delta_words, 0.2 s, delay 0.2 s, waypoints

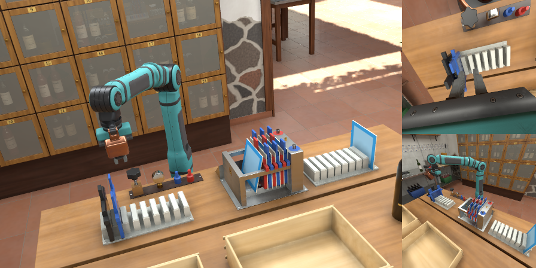R -357 685 1187, 0 100 0, 96 0 27, 20. Base. Camera 1829, -5 46 88, 99 12 0

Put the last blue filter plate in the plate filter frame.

R left 52 down 41 near 12 tipnear 1 tipleft 3 B500501500
